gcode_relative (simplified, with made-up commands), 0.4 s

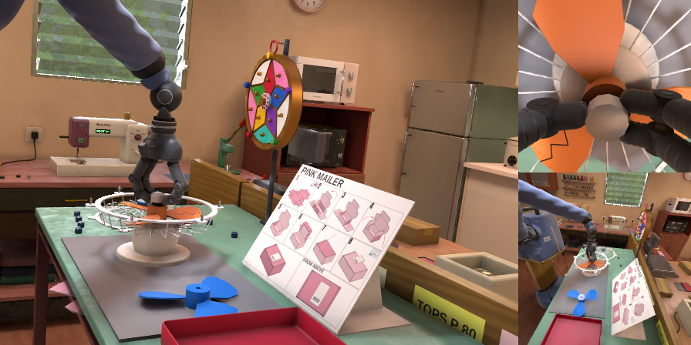R 687 -97 1005, 0 0 -100, -75 66 0, 24, tips 0 -25 158, 15 22 159, -15 22 159. Base. Camera 640 -1498 1333, 20 97 -16, 98 -19 10

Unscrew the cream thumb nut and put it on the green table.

G91 G1 X0.3 Y1.6 Z1.3 A0.1 B0.2 C42.7 S9.6
